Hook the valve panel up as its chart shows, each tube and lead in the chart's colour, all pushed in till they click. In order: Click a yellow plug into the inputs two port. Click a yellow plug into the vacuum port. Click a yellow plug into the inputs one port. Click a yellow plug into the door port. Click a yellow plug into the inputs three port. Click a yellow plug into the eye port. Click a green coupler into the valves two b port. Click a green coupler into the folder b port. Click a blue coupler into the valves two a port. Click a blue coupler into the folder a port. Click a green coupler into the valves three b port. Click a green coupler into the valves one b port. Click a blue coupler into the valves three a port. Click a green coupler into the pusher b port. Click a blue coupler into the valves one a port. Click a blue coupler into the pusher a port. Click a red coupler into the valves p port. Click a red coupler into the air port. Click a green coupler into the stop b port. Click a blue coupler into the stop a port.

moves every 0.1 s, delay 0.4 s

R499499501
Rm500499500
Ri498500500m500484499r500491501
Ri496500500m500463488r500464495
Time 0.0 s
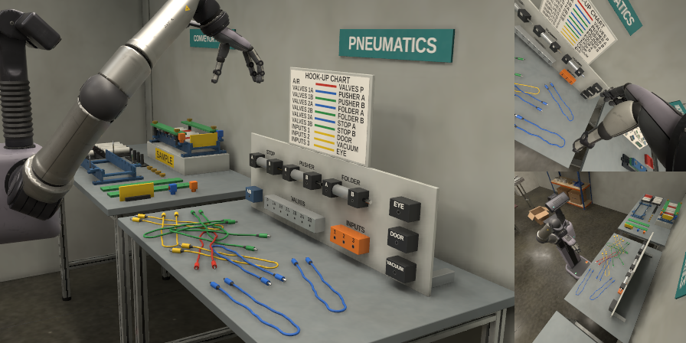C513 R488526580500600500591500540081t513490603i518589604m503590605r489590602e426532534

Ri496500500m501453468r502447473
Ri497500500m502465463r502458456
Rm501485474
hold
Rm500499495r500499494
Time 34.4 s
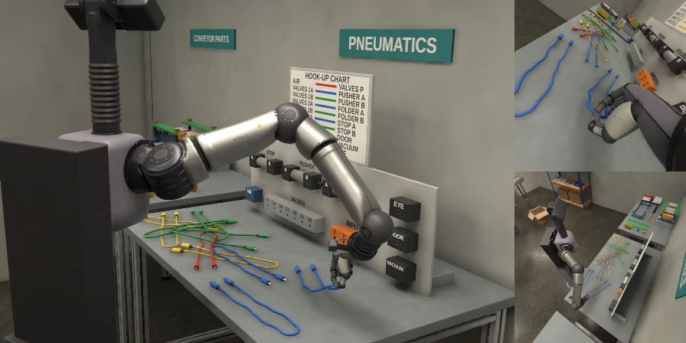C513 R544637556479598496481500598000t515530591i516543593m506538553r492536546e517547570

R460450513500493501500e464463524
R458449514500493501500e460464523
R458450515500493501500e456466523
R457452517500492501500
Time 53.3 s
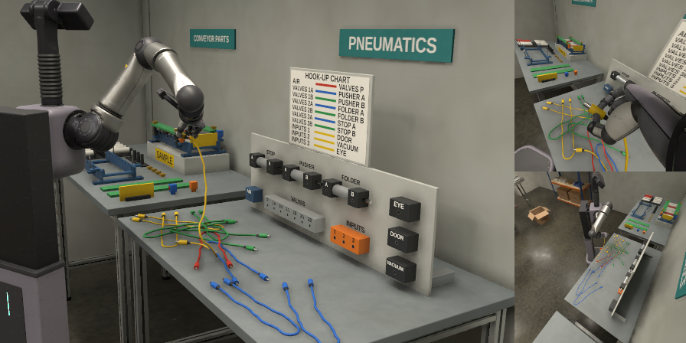C513 R450576666452579539558495581003t515528590i515549592m506538553r492536547e424517687

R525514495507517502500
R525514495507517501500
R525514495507518501500
R525514496506518500500
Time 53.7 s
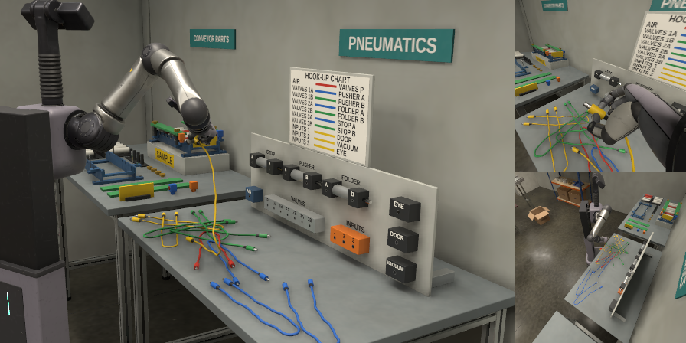C513 R459580665458572555573491567003t515528590i515549592m506538553r492536547e429521681

R525514496505518499500
R525514496504517498500e509510494
R525514496504517498500
R524514496503518498500
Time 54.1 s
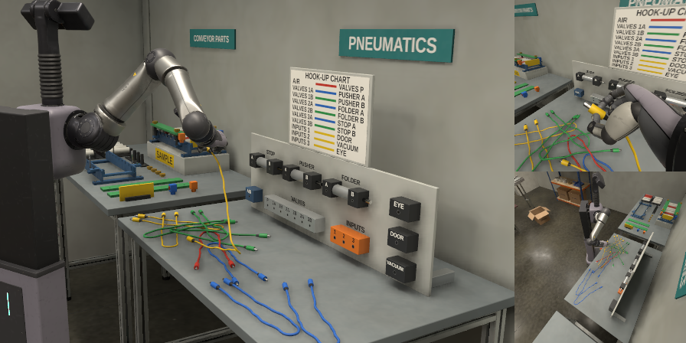C513 R468585663470566568586487550003t515528590i515549592m506538553r492536547e432525676

R524513497503518497500
R523513497502517497500
R522512497501516497500e506507501
R517509498500513497500e507508505
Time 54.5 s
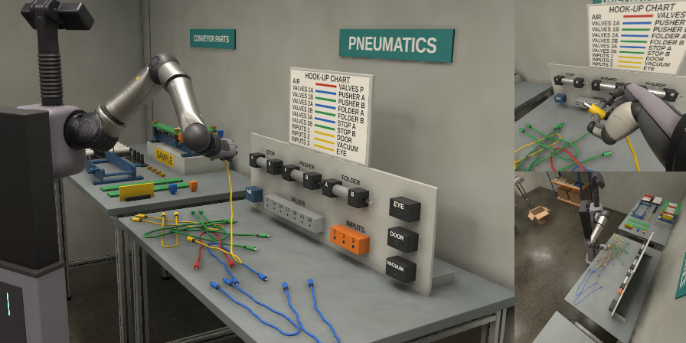C513 R478590662486563576594484531003t515528590i515549592m506538553r492536547e435528674

R512507499500510498500e507507507
R506503500e505505505
hold
hold
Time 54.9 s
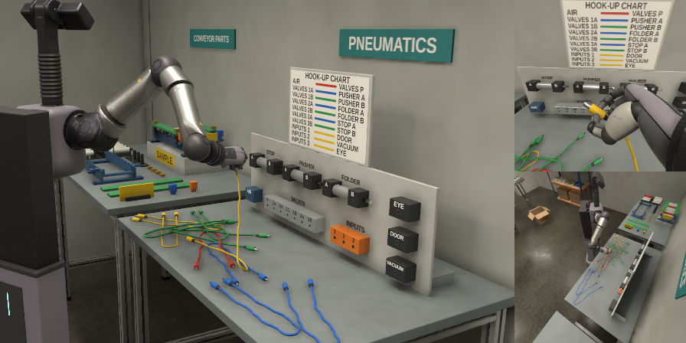C513 R486594660502562579597480513003t515528590i515549592m506538553r492536547e437530674

hold
B499499500
B496493500
B489480500
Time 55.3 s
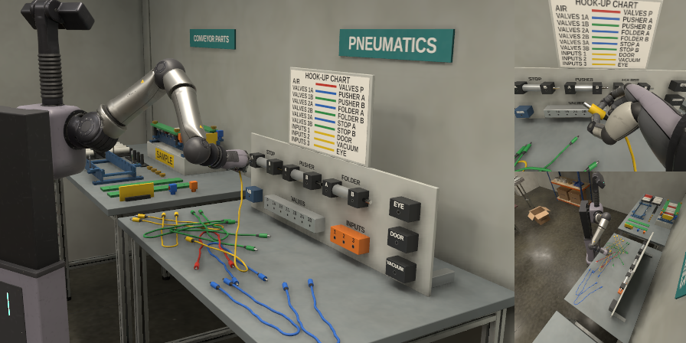C513 R488595660507561579597479508003t515528590i515549592m506538553r492536547e438531676

R501500499 B480466500
B474456500
B471450500
B471450500
B474455500
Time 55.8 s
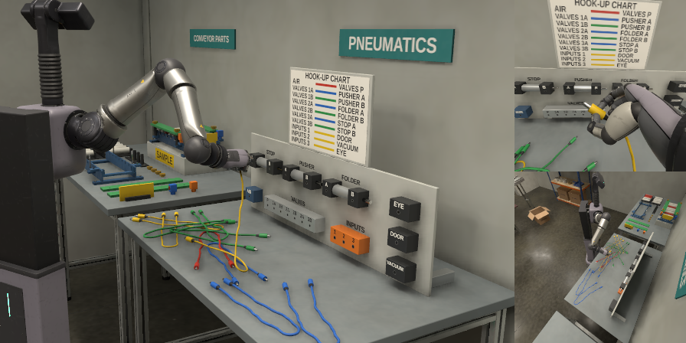C513 R491595655507562578597479508003t515528590i515549592m506538553r492536547e442531668

R497498503 B480466500
B488479500
hold
hold
